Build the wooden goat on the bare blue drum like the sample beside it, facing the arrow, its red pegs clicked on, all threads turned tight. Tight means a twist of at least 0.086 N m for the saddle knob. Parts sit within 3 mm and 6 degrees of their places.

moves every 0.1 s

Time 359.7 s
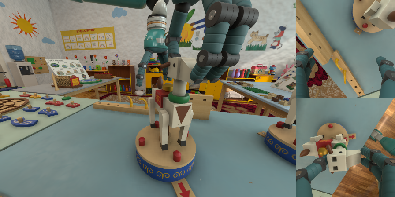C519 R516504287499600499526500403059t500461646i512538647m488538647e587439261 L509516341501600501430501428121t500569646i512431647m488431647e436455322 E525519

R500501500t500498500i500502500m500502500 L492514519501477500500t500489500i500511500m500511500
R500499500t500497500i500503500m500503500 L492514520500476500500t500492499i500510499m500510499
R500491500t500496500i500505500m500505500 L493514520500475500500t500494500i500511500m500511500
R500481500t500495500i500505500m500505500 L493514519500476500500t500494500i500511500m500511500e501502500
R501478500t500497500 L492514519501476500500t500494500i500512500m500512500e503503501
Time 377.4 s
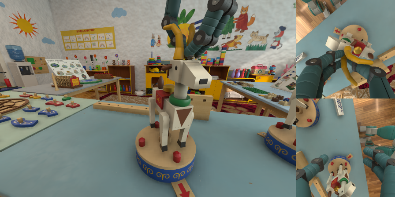C519 R552493268500600501457501410070t500456646i512543647m488544647e616432228 L519496291503600504439498580003t500510646i512490647m488491647e446418307 E525519

hold
hold
Lt500497499m500503499
Lt500499500i500501500m500501500
Lt500501500i500499500m500499500
Lt500502500i500498500m500498500
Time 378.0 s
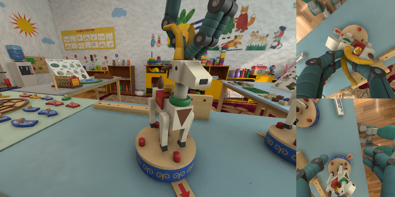C520 R551493271500600501456501410070t500456646i512543647m488544647e614431230 L517495295503600504441498580005t500511646i512489647m488490648e446417312 E525519

Lt500503500i500496500m500496500
Lt500504500i500495500m500495500
Lt500505499i500495499m500495499
Li500498499
Lt500502499m500499499
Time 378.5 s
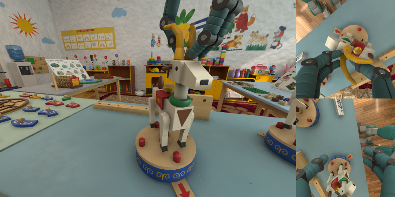C520 R551493271500600501456501410070t500456646i512543647m488544647e614431230 L517495295503600504441498580015t500517645i512484646m488484646e446417312 E525519

hold
hold
L501497500
L501493500
L502491499
L502491500
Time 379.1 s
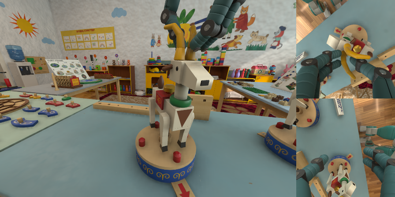C520 R551493271500600501456501410070t500456646i512543647m488544647e614431230 L518492295503600504441498580015t500517645i512484646m488484646e446417312 E525519

L500491501
L499491502
L498491502
L498491502
L498488501
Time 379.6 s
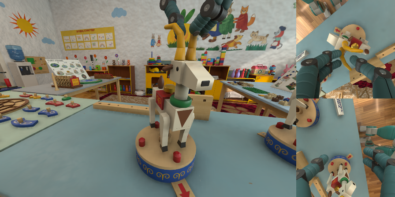C520 R551493271500600501456501410070t500456646i512543647m488544647e614431230 L517487296503600504441498580015t500517645i512484646m488484646e444415311 E525519

L498485499
L499482498
L501481500
L507488511
L513496523t500505500i500495500m500495500
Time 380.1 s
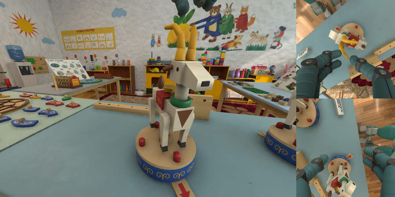C519 R552493268500600501457501410070t500456646i512543647m488544647e616432228 L520480295503600504439498580015t500517645i512484646m488484646e444414304 E525519

L517503530t500513500i500487500m500487500e513506505
L518507534499500500500t500521500i500479500m500479500e516508506
L519514535499500501500t500518500i500482500m500482500
L520519536499500501500m500488500
L520520537
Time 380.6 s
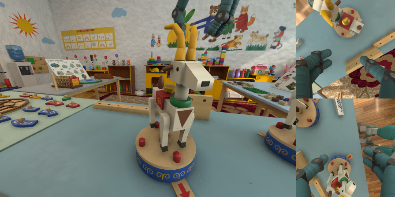C519 R552493268500600501457501410070t500456646i512543647m488544647e616432228 L531486314501600502439499579057t500538645i512463647m488464646e454421308 E525519

L519519535499500500500
L515516528
L511512521500500500500
L506506511
L502502503
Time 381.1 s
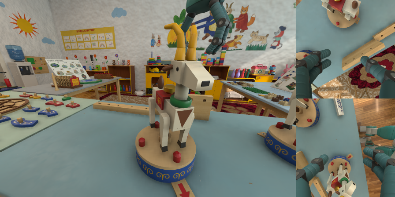C520 R551493271500600501456501410070t500456646i512543647m488544647e614431230 L536492329501600500441500581059t500539645i512462646m488462646e462428316 E525519

hold
hold
hold
hold
hold
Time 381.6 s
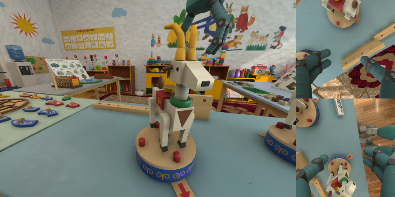C520 R551493271500600501456501410070t500456646i512543647m488544647e614431230 L536492329501600501441500580059t500539645i512462646m488462646e462428316 E525519

hold
hold
hold
hold
hold
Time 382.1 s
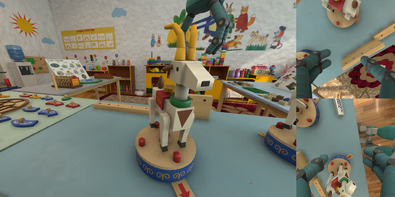C520 R551493271500600501456501410070t500456646i512543647m488544647e614431230 L536492329501600501441500580059t500539645i512462646m488462646e462428316 E525519

done
